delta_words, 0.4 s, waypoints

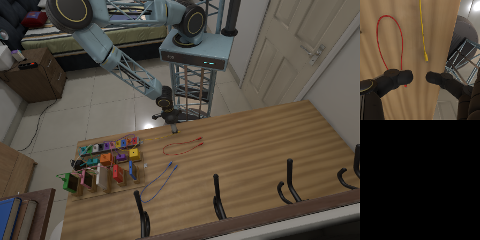R -71 886 595, 12 99 5, -17 -3 98, 22, tips 0 -25 158, 30 120 161, 0 21 160, -30 121 160. Camera 1016, -3 81 58, 100 4 0

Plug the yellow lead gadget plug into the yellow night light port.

R right 13 down 125 away 27 ccw 16 open 1t500500500i500505496m500501500r500503497
